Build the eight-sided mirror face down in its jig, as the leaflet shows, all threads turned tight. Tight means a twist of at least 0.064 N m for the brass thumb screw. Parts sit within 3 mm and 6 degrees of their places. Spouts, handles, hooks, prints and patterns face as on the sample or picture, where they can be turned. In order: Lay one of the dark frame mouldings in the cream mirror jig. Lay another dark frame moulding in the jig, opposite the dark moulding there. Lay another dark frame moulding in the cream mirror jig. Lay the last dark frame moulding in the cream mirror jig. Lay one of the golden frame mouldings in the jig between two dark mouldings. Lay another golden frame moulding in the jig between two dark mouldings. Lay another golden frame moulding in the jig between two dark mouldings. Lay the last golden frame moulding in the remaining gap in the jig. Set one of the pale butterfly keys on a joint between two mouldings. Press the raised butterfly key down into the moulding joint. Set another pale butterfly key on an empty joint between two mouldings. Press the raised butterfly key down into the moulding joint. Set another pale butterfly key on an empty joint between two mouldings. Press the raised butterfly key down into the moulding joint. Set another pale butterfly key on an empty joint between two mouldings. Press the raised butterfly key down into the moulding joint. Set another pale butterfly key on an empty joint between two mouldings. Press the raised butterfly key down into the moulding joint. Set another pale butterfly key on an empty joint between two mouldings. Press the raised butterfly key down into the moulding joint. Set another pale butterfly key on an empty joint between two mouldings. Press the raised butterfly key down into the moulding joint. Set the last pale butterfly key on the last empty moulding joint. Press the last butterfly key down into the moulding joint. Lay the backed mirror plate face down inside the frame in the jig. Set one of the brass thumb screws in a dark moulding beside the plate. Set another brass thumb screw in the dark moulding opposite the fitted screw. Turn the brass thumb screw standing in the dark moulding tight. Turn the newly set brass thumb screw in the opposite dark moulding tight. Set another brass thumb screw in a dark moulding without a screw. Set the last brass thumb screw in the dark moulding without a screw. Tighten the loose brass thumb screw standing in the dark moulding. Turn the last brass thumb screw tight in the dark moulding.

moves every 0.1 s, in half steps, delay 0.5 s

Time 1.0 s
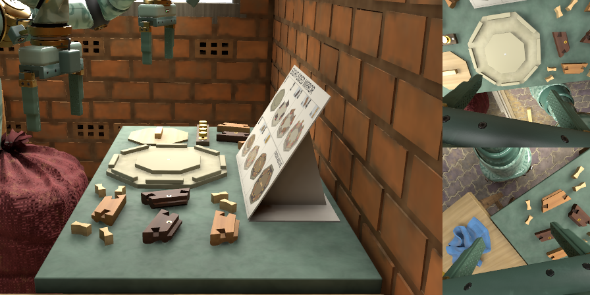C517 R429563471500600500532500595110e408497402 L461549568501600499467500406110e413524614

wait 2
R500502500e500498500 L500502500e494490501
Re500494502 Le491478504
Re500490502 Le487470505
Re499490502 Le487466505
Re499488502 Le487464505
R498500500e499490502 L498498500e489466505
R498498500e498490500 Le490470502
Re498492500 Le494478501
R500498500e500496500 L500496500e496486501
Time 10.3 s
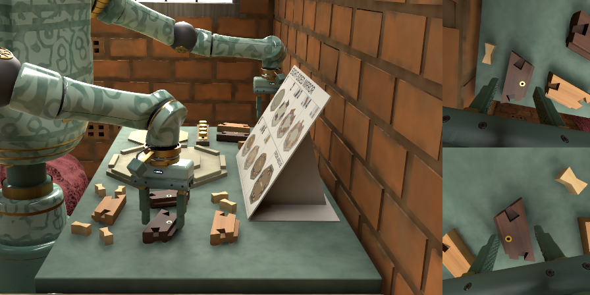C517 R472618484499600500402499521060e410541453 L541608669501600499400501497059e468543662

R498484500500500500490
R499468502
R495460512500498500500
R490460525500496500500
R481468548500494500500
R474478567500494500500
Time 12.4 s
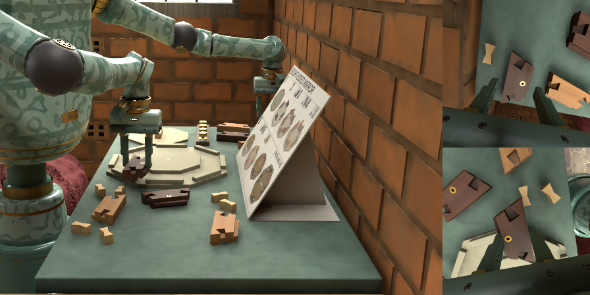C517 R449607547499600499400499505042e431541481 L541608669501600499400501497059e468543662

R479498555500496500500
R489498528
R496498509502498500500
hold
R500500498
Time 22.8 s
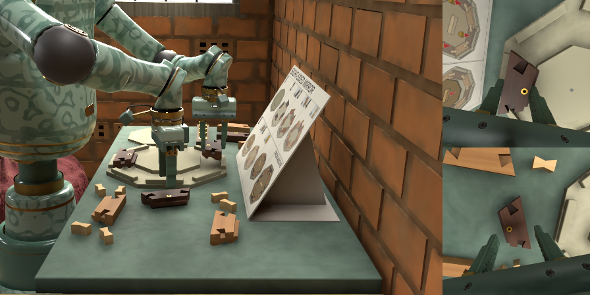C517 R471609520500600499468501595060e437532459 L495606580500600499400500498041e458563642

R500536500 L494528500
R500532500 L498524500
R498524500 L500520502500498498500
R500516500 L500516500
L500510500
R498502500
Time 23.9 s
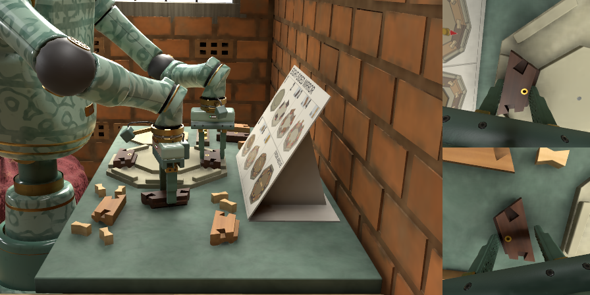C517 R471618520500600499469501595060e436537461 L494613580501600499400501497041e456566642

R500500500500500500490 L500496500
R500500500500500500490
R498498500500500500490 L500494500
R498484500 L500488500
R499468502 L500482502
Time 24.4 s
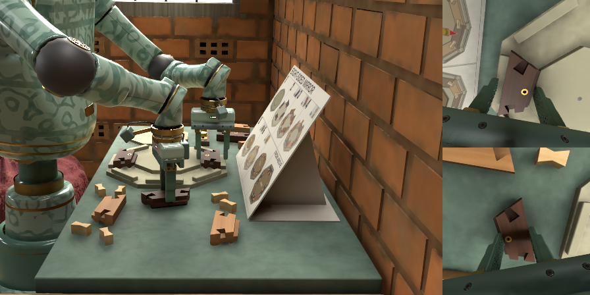C517 R471618520500600499469501595041e436537461 L494613580501600499400501497059e456566642

R499460511500502500500 L500480508500490500500
R497460521500504500500 L503480518500480500500
R495468545500506500500 L508484531500470500500
R496478565500508500500 L514488546500464500500
R494488582500508500500 L515492560500462500500e492498541
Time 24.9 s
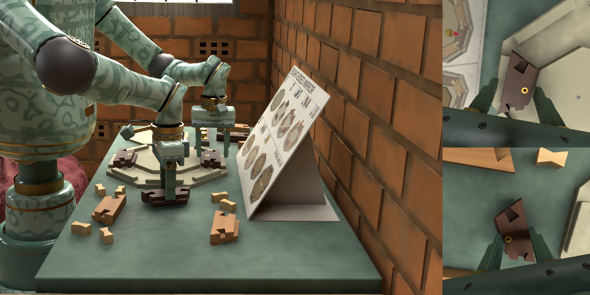C517 R471615520500600499469500595042e436536461 L495611580501600499400501497059e456565642

R493492593500508502500 L517496568500462500500
R492496599500508500500 L518498570500462500500
R493498601502508500500 L518500572500462500500
R491498601502508500500 L519500574500462500500
R491498601502508500500 L519500574500460500500
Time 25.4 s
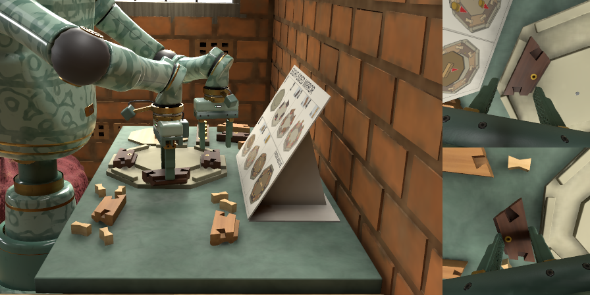C517 R470608531500600499474501596042e442534465 L497607588501600499404501474059e457563648

R493498601500508500500 L519498574500460500500
R493498601500508500500 L519500574500462500500
R491498601502508500500 L519500574500462502500e485494537
R491500601502508500500 L519500574500462500500e486494533
R493500601502508500500 L519498574500462500500e486492533
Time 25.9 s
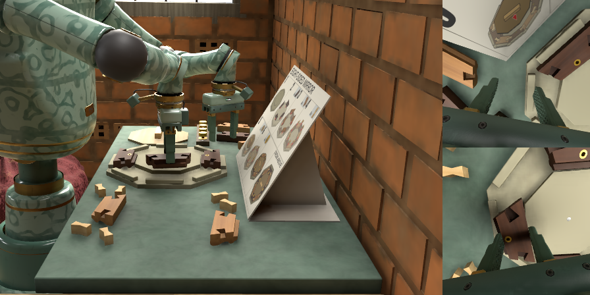C517 R468607560500600500482500598042e456536490 L502607608501600499421500439059e453561663

R493498601502508500500 L519498574500462500500
R492498597502508500500 L516500568500462500500
R493498586501508498500 L514500562502462500500
R495498569501506498500 L513500550502466500500
R496500550502506500500 L511498536500472500500
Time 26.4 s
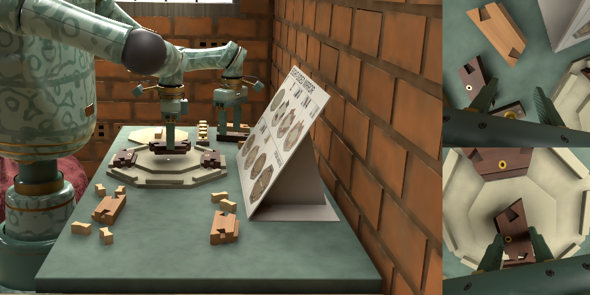C517 R466607587500600499489500599042e460537516 L508607628501600499447499415059e450559673

R499500527 L505498519500484500500
hold
hold
hold
hold
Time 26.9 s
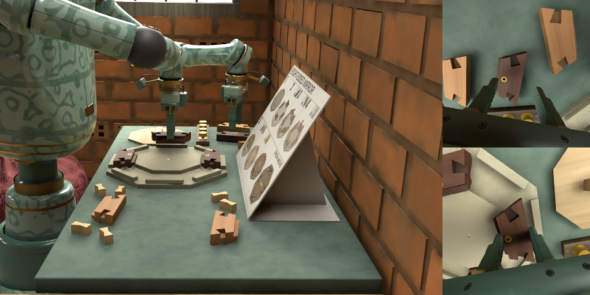C517 R465607608500600500496500600042e457538536 L512608643501600499476499403059e448556678

hold
R500512498498500499500 L498512500
R500524498 L496528499
R498528500 L496534501
R499524502 L498530500
R499520502 L500524500
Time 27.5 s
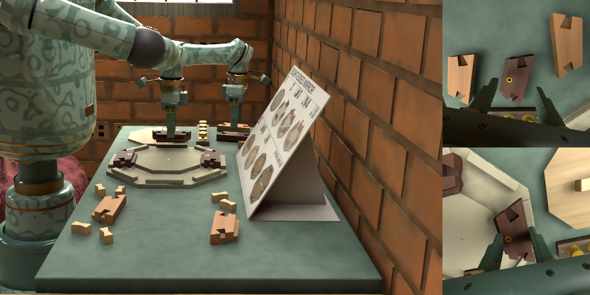C517 R465607609500600501497499600042e457538537 L512608644501600499479499402059e448556679

R500516502 L500516498
L500508500
R499502502
hold
hold
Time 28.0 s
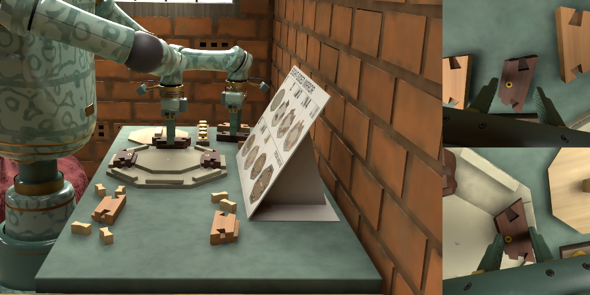C517 R465613609500600499496501600042e455541539 L512615644500600499479499402059e446559677

R499502502502500500518 L498498500502500500460
R499500502 L498498500502500500460
R498498500 L500498500500500500460
R500496498 L500500500500500500490
R500496498 L500500498500500498490
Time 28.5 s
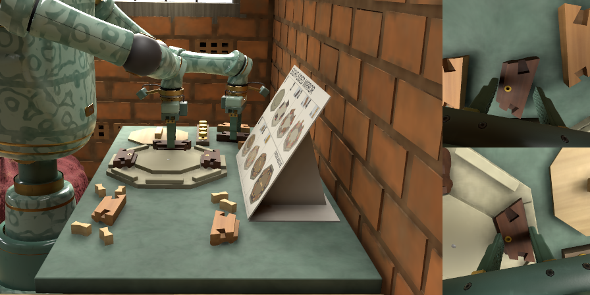C517 R465615609501600499497501600042e455542539 L512616643501600499479499402059e446559677

R500494500 L500496498500500500490
R500488500 L500484500
R500484498500498500500 L500468498500498500500
R497480488500490500500 L494456491
R494478475500482500500 L488450478500496500500
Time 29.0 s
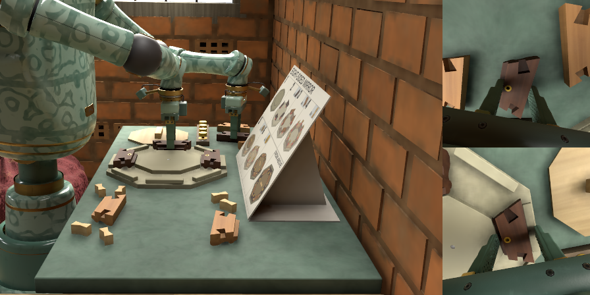C517 R465614609501600500497500600060e455542539 L512616643501600500479500402041e446559677

R488482452500472500500 L479458458500496500500
R484488432498464500500 L472470439500494500500
R482492414498462500500 L463484421500494500500
R479496402500462500500e508504401 L459490412498494500500e511514470
R477500394500460500500 L455496406498494500500
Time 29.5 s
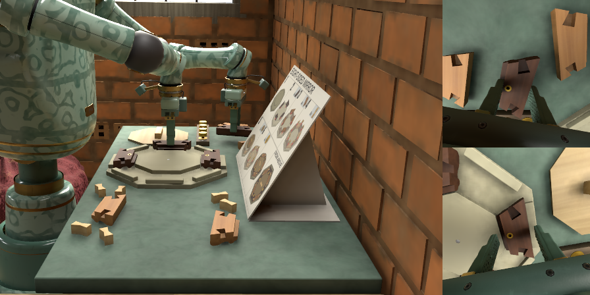C517 R464610607501600500490500599060e457540535 L511608642501600500480500402041e447556679

R474500391498460500500 L455498404499494502500
R474500391498460500500 L454498402500494502500
R476500391499462502500 L453498405500494500500
R476500391499462502500 L452500403500494500500e517516444
R476500391498462500500 L453500405498494500500e515516438
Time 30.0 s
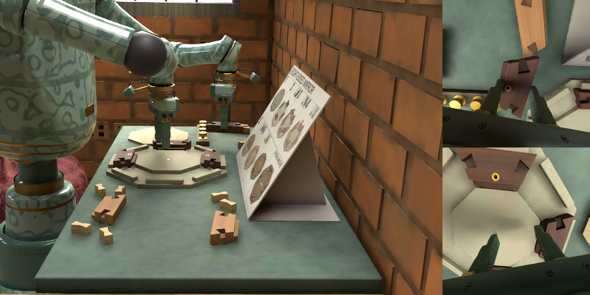C517 R460609587501600500461500592060e460539518 L502604624502600499485499401041e449557676

R476502391498460500500 L452500403498494500500e517512436
R476502392498460500500 L455498404498494500500e516508432
R475502393498462500500 L455498404498494500500e514506426
R475500393498462500500 L455498404500494500500e512506425
R475500393498462500500 L453500405500494500500e509504421
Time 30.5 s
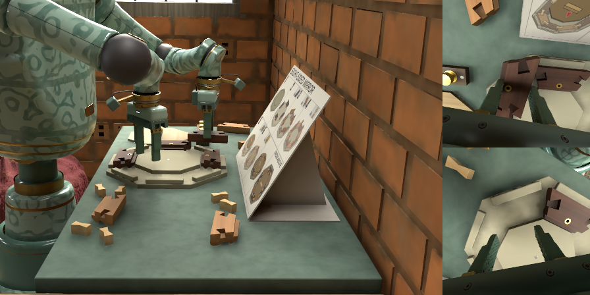C517 R453608555501600500428500570060e453538484 L489604596501600499491499400041e455561660

R477500394498462500500 L453500405498494500500e502502419
R478500398498460500500 L456502410498494500500e496504420
R479500408498462500500 L461504419498494500500e489506426
R483500426500466500500 L467508436500494498500
R488500447500472500500 L475506453500494498500
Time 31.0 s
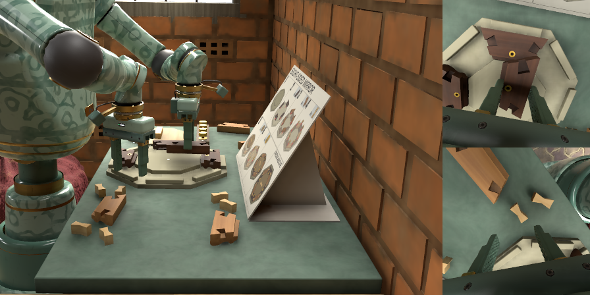C517 R447609527500600500408500540060e435534458 L476604570500600499497499400041e459563640

R495500472498482500500 L487504474
L496500493498500500500
hold
hold
R498514500 L499512502
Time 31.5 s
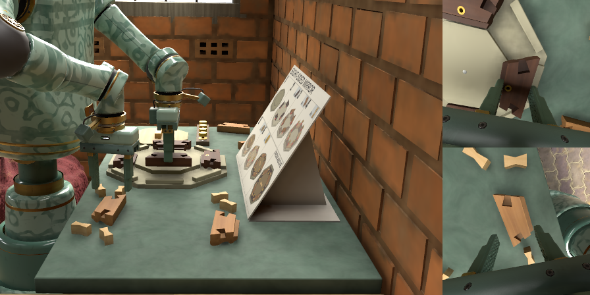C517 R442609505500600500400500509060e413527444 L467605551501600499503499400041e456563623

R498530499 L497526503502502500500
R500536500 L499530502
R500532500 L498524500
R500524500502500500500 L500520498
R498516500 L500516498
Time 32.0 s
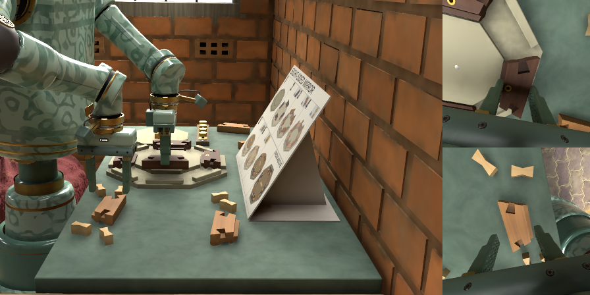C517 R443609504500600499400500506060e413527444 L466606550501600498503498400041e456564622

hold
hold
hold
R500500500500500500460 L498502500500500500518
R500500500500500500460 L498500500
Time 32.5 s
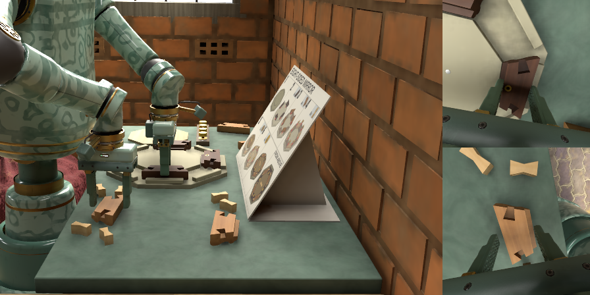C517 R442618504500600500400500506060e414531445 L466613550501600499502499400042e453567622

R500498500500500500460
R500498500500500500490 L500496500
R500498500500500500490 L500496500
R500498500500500500490 L500494500
R498484500 L500490500
R499468502 L500484502
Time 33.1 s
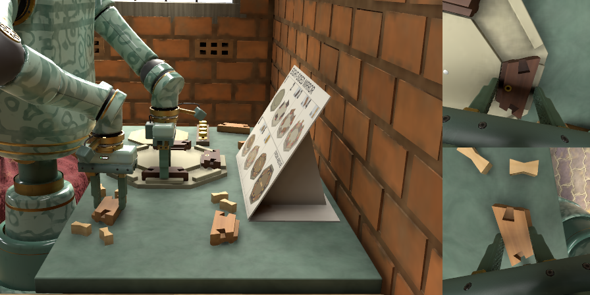C517 R442618504500600500400500506041e414531445 L466613550501600499502499400059e453567622

R504456507500504500500 L502480510498498500500
R510452514498508500500 L510478522500496500500
R519458524498514500500 L521482542500494500500
R528470536500516500500 L530488558500494500500e509500551
R537484546500518500500 L538494575500494500500e504502565
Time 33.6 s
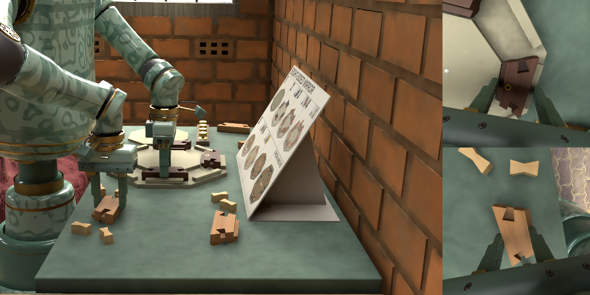C517 R442616504500600500400500506042e413529444 L466612550501600499502499400059e454566622

R543492553500518500500 L540496585500494500500e504498573
R545496556500518500500 L546498589500494500500e503494578
R545498556502518500500 L549500593500494502500e499494575
R545498556501518498500 L549500593502494501500e494492572
R544498557501518498500 L550500590502494500500e492490566
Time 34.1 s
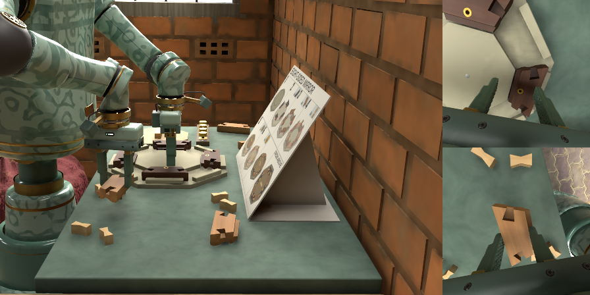C517 R447606510500600499401500517042e422528448 L471607560501600499506499400059e457565633

R544498557500518500500 L552500590500494500500e491490562
R545498556500518500500 L554500591500492500500e490488558
R548498558500518500500 L556500589502492500500e490486550
R545498556501518498500 L557498586502494500500e492486541
R544498557501518498500 L561498584500494500500
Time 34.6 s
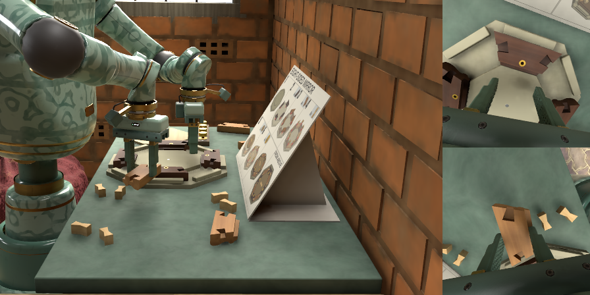C517 R459605525500600500406500533042e438530460 L484607584500600499512499401059e456563652

R545498556502518500500 L566500580500494498500
R545498556500518500500 L573500574501494498500
R544498557500518498500 L577498565502494500500
R543498553501516498500 L580498546500492500500
R539500548502516500500 L581498525500492498500
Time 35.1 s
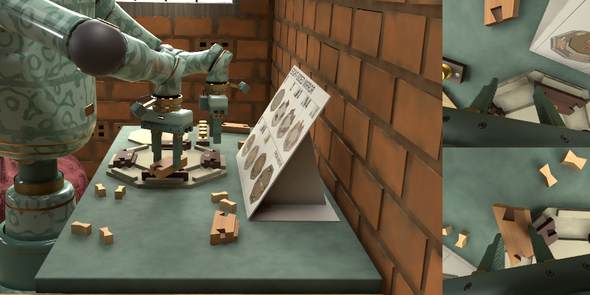C517 R471605540500600500413500549042e450531475 L499607607500600499518499402059e454560665

R530500538502516500500 L566498500501494498500
R522498528500514498500 L546498486501496498500
R510498516 L523498486
L508498492
hold
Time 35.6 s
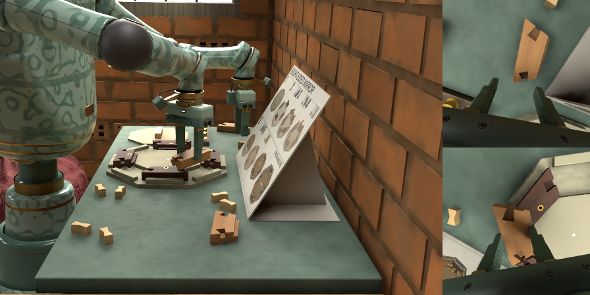C517 R483605555500600500422500562042e458531490 L519607623500600499524499403059e459555662

hold
hold
hold
R500512498 L498514499
R500526498500502502500 L500528498
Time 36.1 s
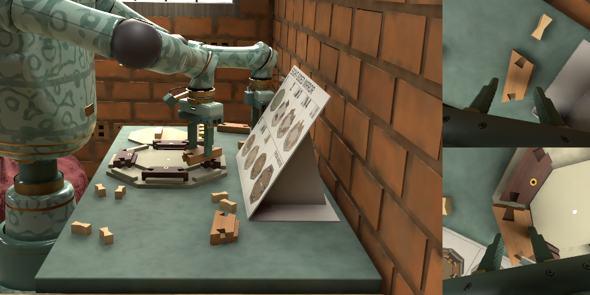C517 R487605560501600500427501568042e459532495 L528607622501600499526499404059e463552656

R496530501 L500534498
R497524503 L500530498
R497522503 L498524500
R496518501 L498516500
R498516500
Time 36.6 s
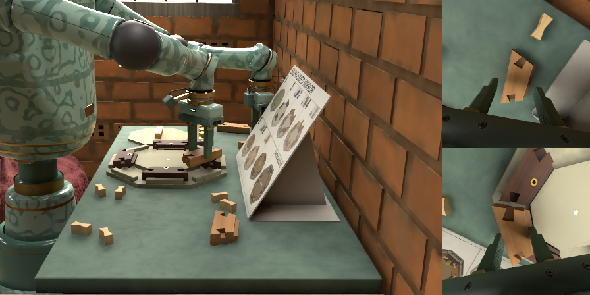C517 R487608560500600500427500568042e459533495 L528610622501600499526499404059e462553655

R500516500
hold
hold
hold
R501500498500500500518 L500500500500500500460
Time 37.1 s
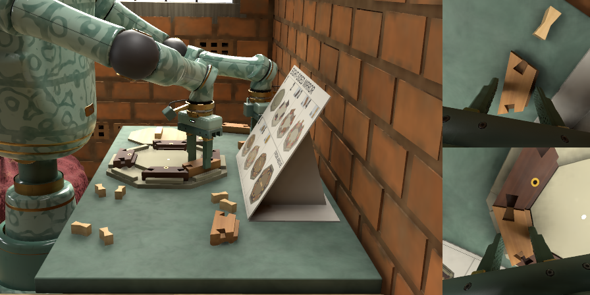C517 R487614560500600500427500569042e458537497 L528616622501600499526499404059e462555653

L500500500500500500460
R500498498 L500500498500500500460
R498496500 L498498500500500500490
L498498500500500500490
R500494500 L500496500500500500490
R500488500 L500484498
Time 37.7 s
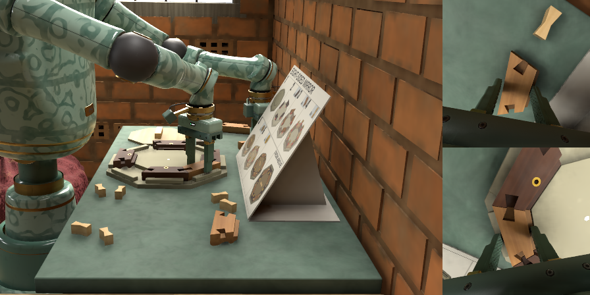C517 R487615560500600500427500568060e458538497 L528616622501600499526499404041e462555653

R500482498 L498468499500502500500
R499480490500494500500 L492456500500510500500
R503480479500488498500 L486450502500516500500
R508482459500484498500 L473458499500524500500
R511486437500480500500 L460470498500530502500
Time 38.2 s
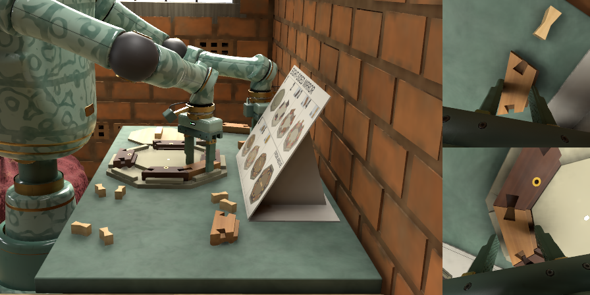C517 R487614560500600500427500568060e458537497 L528615621501600499526499404041e462555654

R514492420500478502500 L447482493500534502500
R516496411500478500500 L440490491499534502500
R517500405500478500500 L437498487499534502500
R518500402500478500500 L438500483500534502500
R520500400498478500500 L439500479500534502500
